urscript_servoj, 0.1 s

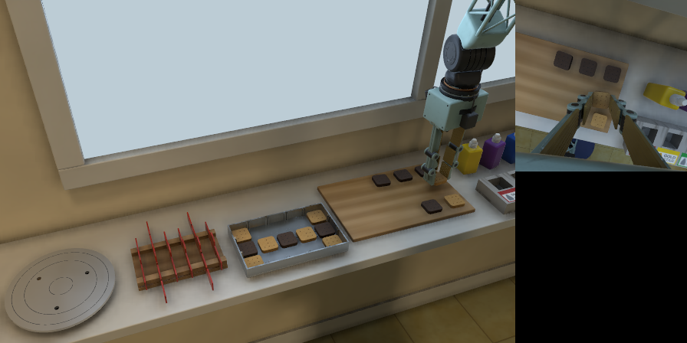R joints 12 40 114 0 26 -18, 712 -144 66, 0 0 -100, 10 -99 0, 41. Torso joints 107. Camera -145 655 873, 76 -26 -60, -33 -94 -1
servoj([0.2074, 0.6910, 1.9956, -0.0012, 0.4525, -0.3094])
rq_move(195)
set_torso([0.107])

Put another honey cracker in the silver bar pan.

servoj([0.1478, 0.6684, 2.0075, -0.0041, 0.4652, -0.2434])
rq_move(199)
